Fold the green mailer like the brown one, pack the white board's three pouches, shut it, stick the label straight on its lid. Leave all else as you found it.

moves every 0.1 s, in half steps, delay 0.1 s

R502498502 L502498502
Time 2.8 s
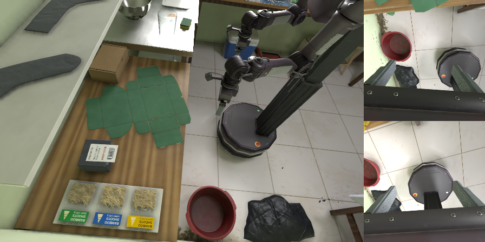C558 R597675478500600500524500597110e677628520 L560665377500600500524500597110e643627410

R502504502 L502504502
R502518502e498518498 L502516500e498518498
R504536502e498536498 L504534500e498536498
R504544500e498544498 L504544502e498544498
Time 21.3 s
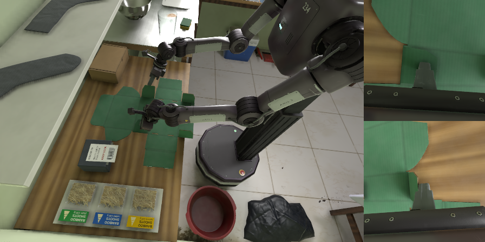C558 R472693422461590479506525597000e582634450 L468703367463591521506480598000e575630343

R496498426502500500500
R498516430506500500500
R500532436508500500500
R500544450
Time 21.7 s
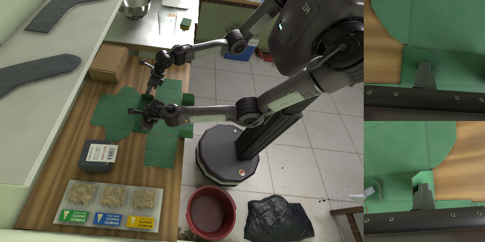C558 R471696406461591482506522597000e577630445 L468703367463591521506480598000e575630343

R500550468502500500500
R502540484 L506500502
R502518494 L506490502
R506488508 L504466492
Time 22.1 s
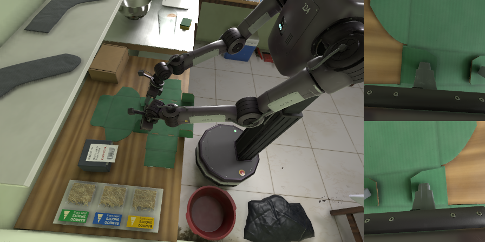C558 R470703402461591484506520598000e573627442 L469703367464591521506480598000e575631343

R508450526 L498436466
R504420550504500500500 L498424440496500500500
R508422570508500500500 L504432424490500500500
R518442584512500500500 L516452418486500500500
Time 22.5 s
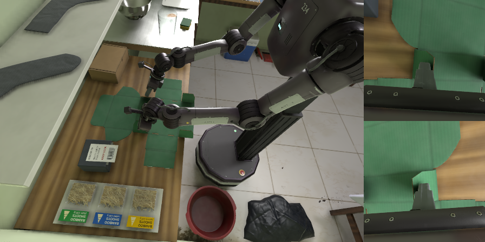C558 R472689413461591487506517598000e579632448 L469688353463592517506484599000e577632340

R536466592514500498500 L534476414484500500500
R554486590516500496500 L550494414484500498500
R564498584516500498500 L558502416486500498500
R568504582514500498500 L558504418486500498500
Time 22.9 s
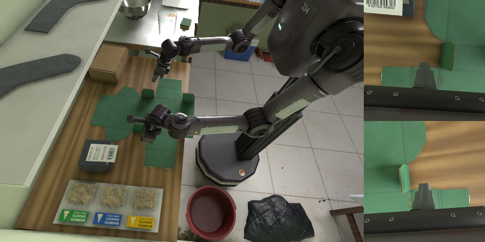C558 R482686430463593496506506600000e590638458 L477686336464593507506494600000e586635334

R570508584514500496500 L560506418486502498500
R568510582516500496500 L558510418486502498500
R568516580514500496500 L558516420486500498500
R562532572512500498500 L552530428488498500500
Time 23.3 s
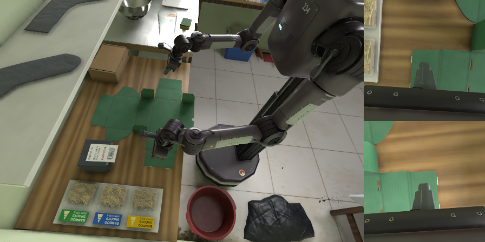C558 R497689447465594506506496600000e604640468 L490689318465594498506505600000e596638327

R552558558508500498500 L546554442492500500500
R536556538504500498500 L532554462
R516530518 L514528484
L502506498
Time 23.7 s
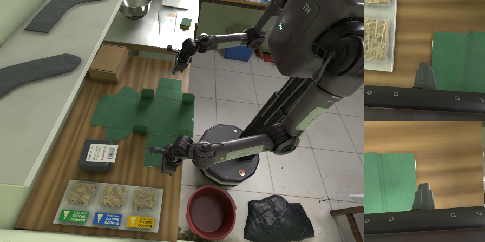C558 R505699456467594510506491599000e611640474 L496698309465594494506508599000e602638321

hold
hold
hold
hold
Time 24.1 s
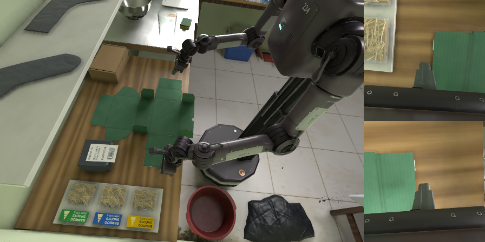C558 R505698456467594510506491599000e611640474 L496698309465594494506508599000e602638321

R504496500 L504494502
R504496500
hold
hold
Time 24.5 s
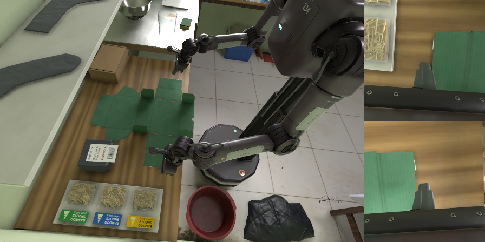C558 R505698456467594510506491599000e611640474 L496698309465594494506508599000e603638321

R502524500e490496512 L502524502
R502546500e486494516 L502546502
R502536500e490498508 L502536502498500500500
R500514496500500502500e494500498 L502512504
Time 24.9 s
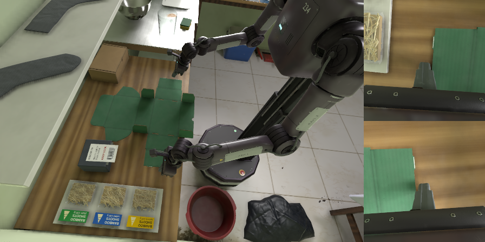C558 R506705455467594510506491599000e610639476 L496705309466594494506509599000e602637319

R502502490 L504502512
R502498486 L504498516
hold
R502498498
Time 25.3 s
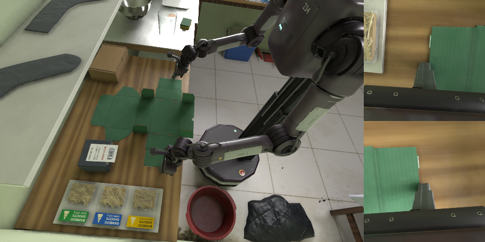C558 R505705453466593511506491599000e609639475 L497705311465594493506509599000e603637320

R502494498498500500500 L502494504504500500500
R502488496494500500500 L502486504506500500500
R502480494492500500500 L502480506508500500500
R502474492490500500500 L502474508510500500500
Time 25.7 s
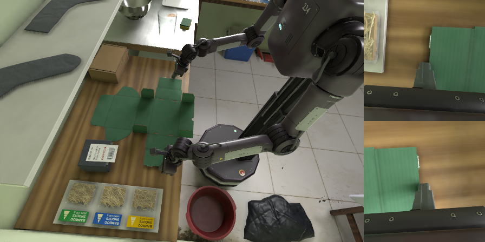C558 R505702453466594507507495600000e610640474 L497702311466594497506505600000e603638321

R502468490486500502500 L502468514514500500500
R502464484482498502500 L502462518516502500500
R502460478482498502500 L502460524518502498500
R500460474482500500500 L502462528520500498500
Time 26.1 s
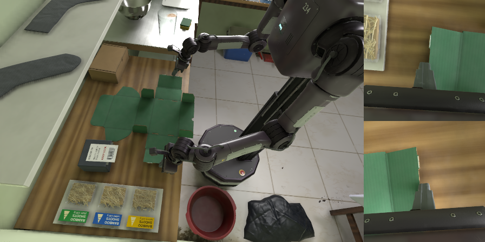C558 R505695451465594498506505600000e613642465 L497695313466594507506495600000e599639328

R500464468482500500500 L502466534518500500500
R500472468484500500500 L504474534514502500500
R504498494494500500500 L502498510504502500500
R504524522506500500500 L500522482496500500500
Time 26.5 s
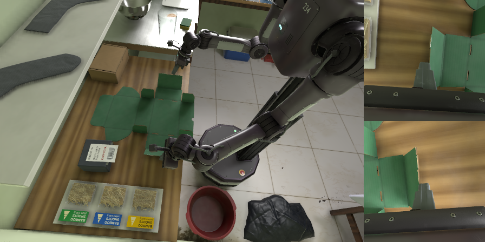C558 R505690447465593489507514599000e613642456 L497690318466593514506487599000e596639334

R504536532510498500500 L500534470490500500500
R504530530510498500500 L502530472490500500500
R504490520508500500500 L504492480492500500500
R504444508506500502530 L500446494494500500536
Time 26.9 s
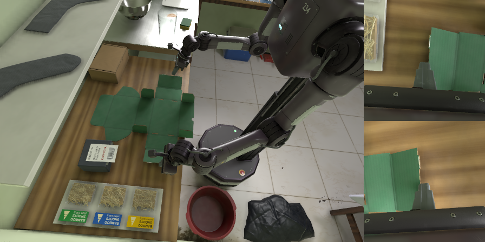C558 R505693453465594497506506600000e614642463 L496693312466594508506494600000e598639328

R510422482506494506500 L494422520496500500500
R516426458506486510500 L484422544498500498500
R520450450508478516500 L466444564498500496500
R524474452508474520500 L450468576498500496500
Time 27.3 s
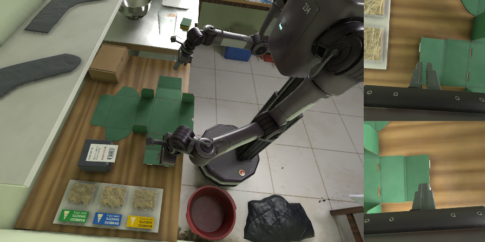C558 R508680445458591497496501600013e618642466 L492680320467594506506496600022e591638336

R528488454508472522500 L442484580496500496500
R530494454510470524500 L440488580496500496500
R530498454510470524500 L440490578498500496500
R530496454508472522500 L440492578498500496500
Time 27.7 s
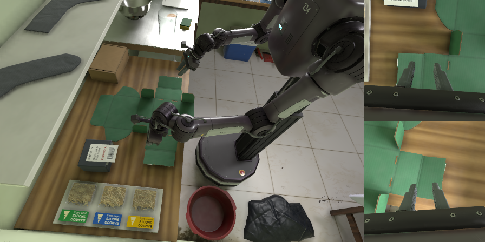C558 R514678435444583493475491596030e620635487 L479677338471596504506498600036e581634336

R530496452508472522500 L438492580496500496500
R532496450510470522500 L442496576
R532496452510472522500 L454524562498500498500
R532494450508472522500 L468552544500502498500
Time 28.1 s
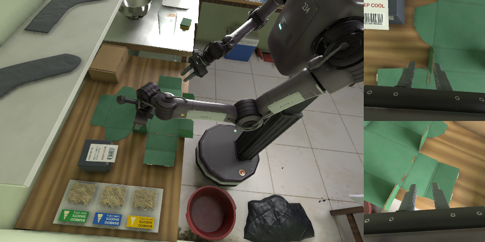C558 R520677424434574486457478588030e615628500 L466679354474597501506500600036e568625338

R532494450510472524500 L486540520
R534494450510472524500 L498512504500500500500
R534496452510472522500
R532496452510472522500 L504498500
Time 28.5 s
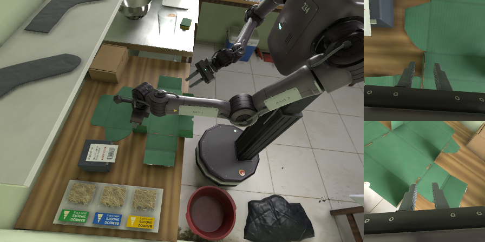C558 R526677414426563476445464575030e612627501 L464684357475597501506501600036e565623339

R530500452510472522500
R528504452512472524500
R528508452512472524500
R526512454514474522500
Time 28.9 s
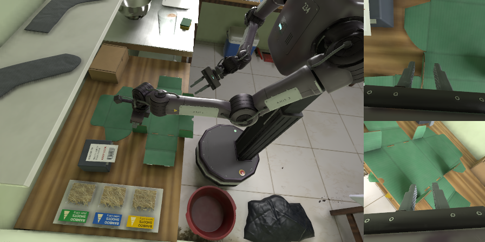C558 R533678402422552464438445556030e612629498 L464684357475597501506500600036e565623339

R524518458514476522500
R520522458514476522500e484510482
R518528460516474524500
R514532462518476524500
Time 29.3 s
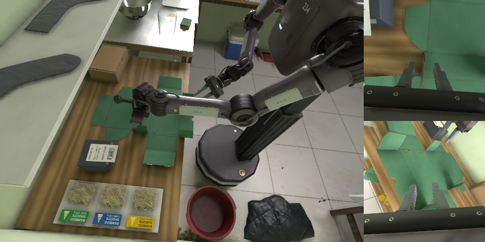C558 R536683394422544456439431539030e610631494 L464684357475597501506500600036e565623339

R514538464518478522500
R514540464518478522500
R512542464518478524500
R510544464518478524500
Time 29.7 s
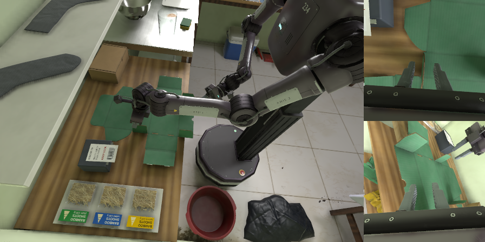C558 R538692386423537448448416518030e607634488 L464684357475597501506500600036e565623339

R504556464518480520500
R498562464514482516500
R498540476508490510500
hold
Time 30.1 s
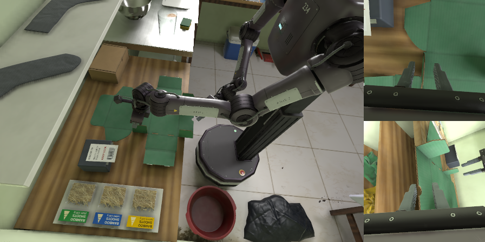C558 R538703378425533443458409503030e604638479 L464684357475597501506500600036e565623339

hold
hold
hold
hold
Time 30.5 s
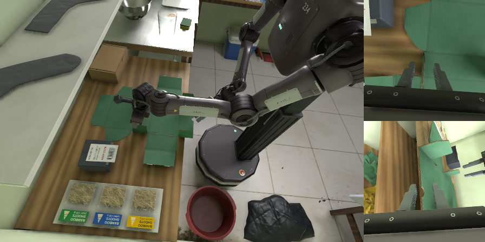C558 R538703379425533443458409503030e604638478 L464684357475597501506500600036e565623339

R500500500
R498500502 L502500498
hold
hold
hold
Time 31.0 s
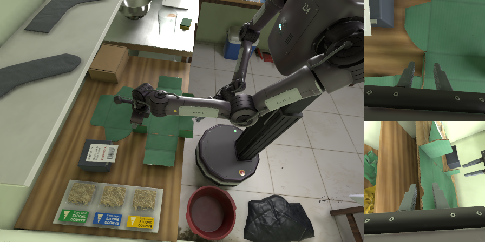C558 R538703379425533443458409503030e604638479 L464684357475597501506500600036e565623339

R494504492 L500510502
R484508484 L496522502
R478508482 L494528500
R476508482 L492526500
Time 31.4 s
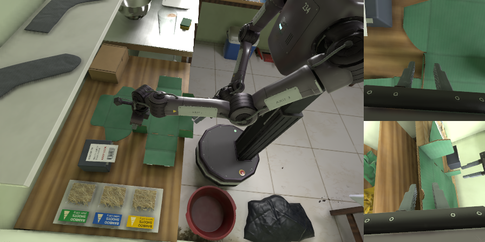C558 R535705376425533443458409503030e603638475 L463689357475597501506500600036e564621339

R478508484 L494526502
R482508484 L496522502500500502500
R490504492 L500512502
hold
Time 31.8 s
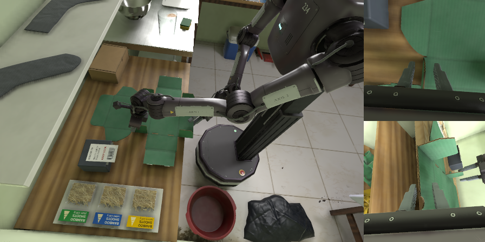C558 R530706373425533443458409503030e601639470 L461694357474597501506500600036e561619340

hold
R502500502500500500497 L504498500500500500497
R502500500500500500496 L502498500500500500496
hold
hold
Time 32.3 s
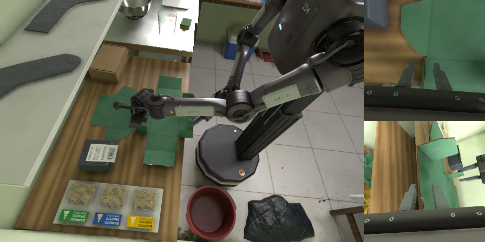C558 R530707373425533443458410503026e601639470 L461694357474597501506500600032e561619340

R502498502500500500497 L504498502500500500497
hold
R502498502500500502497 L504498500500500500497
hold
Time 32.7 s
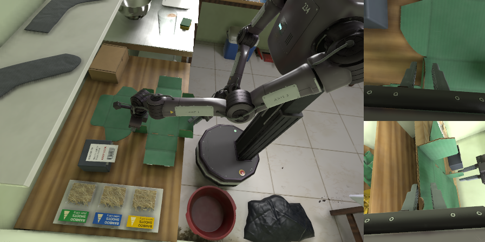C558 R530706373425533443458409503020e601639471 L461694357474597501506500600026e561619340

R502500500500500500497 L504498500500500500497
hold
R500498500500500500497 L504496502500500500497
hold
